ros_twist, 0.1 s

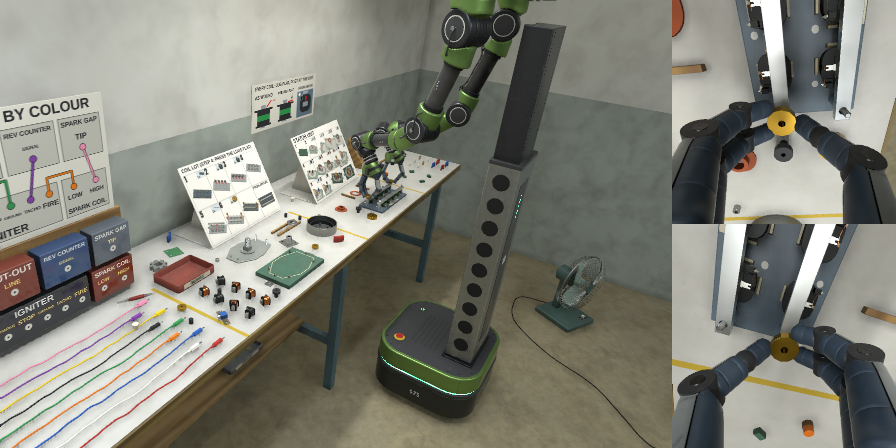R 429 -148 63, 1 -1 -100, 91 41 1, 17, tips 0 -19 145, 12 15 146, -12 15 147. L 421 85 63, 2 -1 -100, -99 15 -2, 16, tips 0 17 145, 12 -18 147, -12 -15 146. Base. Camera -472 1907 914, 44 -78 -45, -84 -53 9

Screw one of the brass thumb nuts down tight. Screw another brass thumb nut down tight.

right_twist: {linear: {x: -0.003, y: -0.001, z: -0.001}, angular: {x: 0.05, y: 0.01, z: -2.15}}
right_gripper: {position: 0.002}
right_thumb: {thumb_x: 0.000, thumb_y: 0.000, thumb_z: 0.000}
right_index: {index_x: 0.000, index_y: 0.000, index_z: 0.000}
right_middle: {middle_x: 0.000, middle_y: 0.000, middle_z: 0.000}
left_twist: {linear: {x: 0.006, y: 0.003, z: 0.000}, angular: {x: 0.01, y: 0.02, z: -2.16}}
left_gripper: {position: 0.001}
left_thumb: {thumb_x: 0.000, thumb_y: 0.000, thumb_z: 0.000}
left_index: {index_x: 0.000, index_y: 0.000, index_z: 0.000}
left_middle: {middle_x: 0.000, middle_y: 0.000, middle_z: 0.000}
cmd_vel: {linear: {x: 0.000, y: 0.000}, angular: {z: 0.00}}
